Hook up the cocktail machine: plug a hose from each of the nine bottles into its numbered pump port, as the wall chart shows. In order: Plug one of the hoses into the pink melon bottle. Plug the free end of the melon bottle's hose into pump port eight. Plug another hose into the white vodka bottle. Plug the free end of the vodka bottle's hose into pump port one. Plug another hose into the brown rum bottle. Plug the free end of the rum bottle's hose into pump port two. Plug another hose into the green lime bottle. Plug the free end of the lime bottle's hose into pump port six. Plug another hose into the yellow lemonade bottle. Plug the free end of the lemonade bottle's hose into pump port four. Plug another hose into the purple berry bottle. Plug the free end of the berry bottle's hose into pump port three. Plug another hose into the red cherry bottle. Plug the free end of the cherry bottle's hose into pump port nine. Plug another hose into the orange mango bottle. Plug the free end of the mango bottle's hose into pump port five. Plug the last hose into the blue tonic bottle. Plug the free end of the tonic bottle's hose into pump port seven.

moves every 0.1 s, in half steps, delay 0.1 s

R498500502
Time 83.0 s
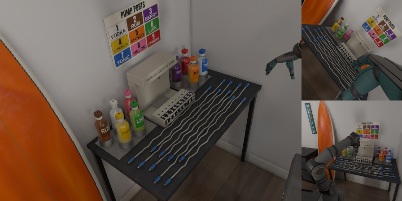C538 R620661485500600500415500553081t513490603i520589604m505590605e669641404

hold
Ri501500500
Rm501500500
Ri502500500m502500500
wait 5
B503501499
B512503496
B525505493
B538508489
B549511485
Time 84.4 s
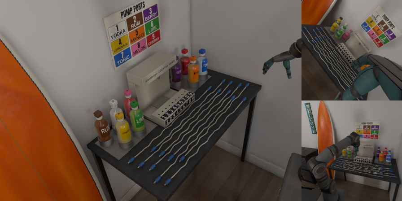C538 R614661488500600500416500555081t513490603i520589604m505590605e661640407

B558513482
B564513481
B568514480
R500500502 B570514479
B568514479
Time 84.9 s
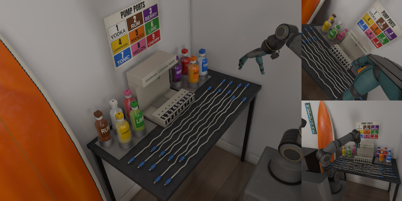C538 R590661503500600500420500560081t513490603i520589604m505590605e632641419

B564513480
B557512483
B548511485
B537508489
B525506492
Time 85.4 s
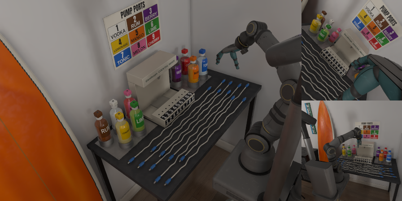C538 R570661517500600500424500565081t513490603i520589604m505590605e607641430

hold
hold
hold
hold
hold
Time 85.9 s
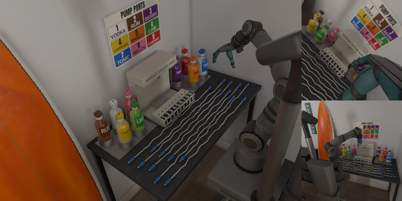C538 R569661518500600500424500565081t513490603i520589604m505590605e605641431

hold
R500490502e500492500
R500474502e500476500
R498456502e500458500
R498442502e498446500
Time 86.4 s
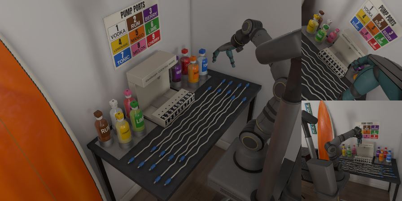C538 R568658518500600500424500565081t513490603i520589604m505590605e605638432

R498436502e498440500
R498442502e500440500
R498458502e502452498
hold
hold
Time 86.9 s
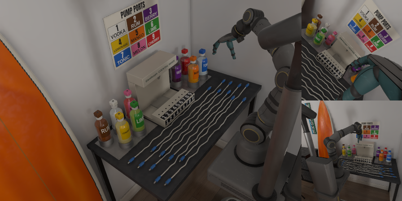C538 R568648518500600500424500565081t513490603i520589604m505590605e605628431

hold
hold
R493504497t500503501i500494501m500497500
R482514493t500508501i500489501m500491500
R455536480498500500500t500511501i500486501m500488500
R424560468494498501500t500512500i500488500m500488500
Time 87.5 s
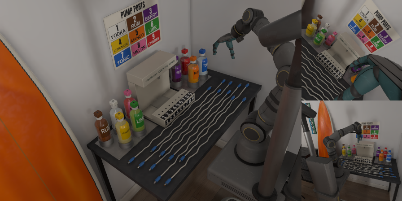C538 R566650517500600500424500565070t513497605i520578606m505582605e605628430

R393584454491496504500t500511500i500489500m500488500
R370602445487494507500t500511500i500489500m500488500
R357614439483492507500t500513500i500489500m500488500
R352620436481490508500t500512500m500488500
R348620437481488508500t500510500i500494500m500495500
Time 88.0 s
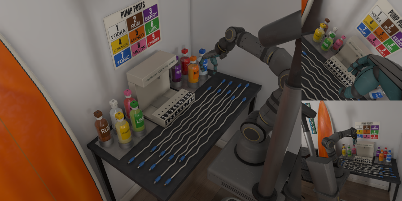C538 R544668507497600492422503562035t513515605i520561606m505563605e605628429

R349622439481488508500t500503500m500495500
R347620441484488509500t500503500
R345620441485488507500t501510497i500494498m500494498
R343618442489490506500t500502500i500499500m500499500
R341616442493490506500i500501500
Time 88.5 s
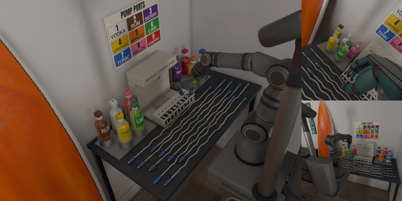C538 R515690495494598481417506555019t513524603i520555605m505556604e595625438

R339614443
R338612443
R337610441
R337608439502502502500
R338604437506504501500
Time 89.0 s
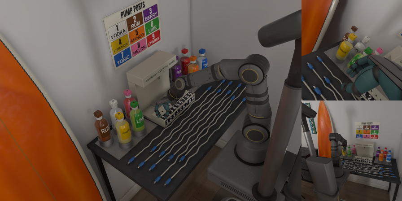C538 R485711484494598480415506553024t513521605i520558605m505558605e571627447

R340602434508508500500
R341604432512514500500
R347606431514518499500
R367608435516520499500
R389602445516518501500
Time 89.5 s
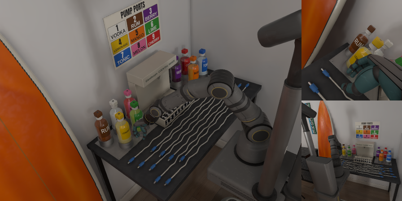C538 R457731472494599486421504561024t513521605i520558605m505558605e543641440

R425582462513514502500
R457558478509510502500
R480532492
hold
R498506500
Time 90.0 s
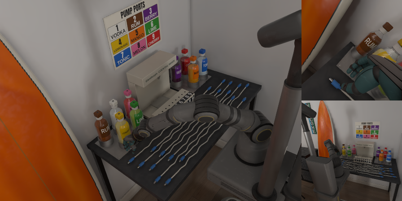C538 R447743467493599492425500566024t513521605i520558605m505558605e533653431

hold
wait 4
R503498504
hold
hold
R503498504
